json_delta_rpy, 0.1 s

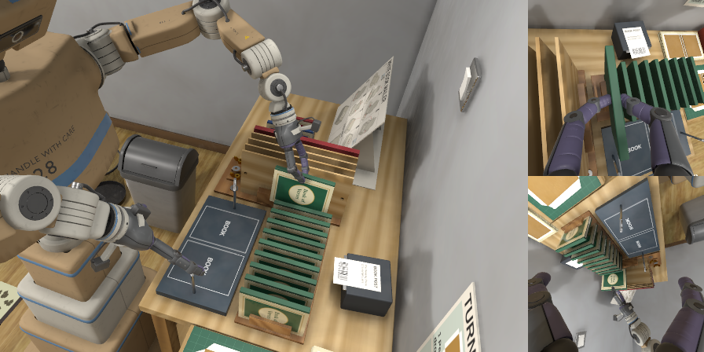R 399 -77 287, 30 55 -78, -88 47 0, 126, tips 0 -97 131, 0 95 133. L 579 262 214, 48 -26 -84, -11 -96 24, 7, tips 0 11 145, 0 -12 146. Base. Camera 680 -473 914, -19 69 -69, 94 32 6

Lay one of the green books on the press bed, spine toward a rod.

{"left": {"position": {"x": -9.7, "y": -11.2, "z": 10.7}, "rotation": {"roll": -2.4, "pitch": 0.9, "yaw": -1.8}, "grip": 0.00}}
